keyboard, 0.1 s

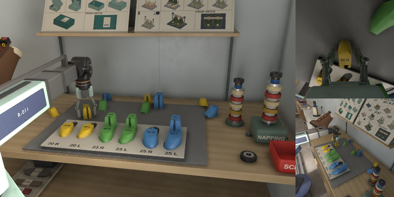R -295 499 1101, 0 100 -1, 94 0 33, 57. Base. Camera 532, -1 37 93, 100 2 0

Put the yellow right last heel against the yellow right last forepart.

> x33
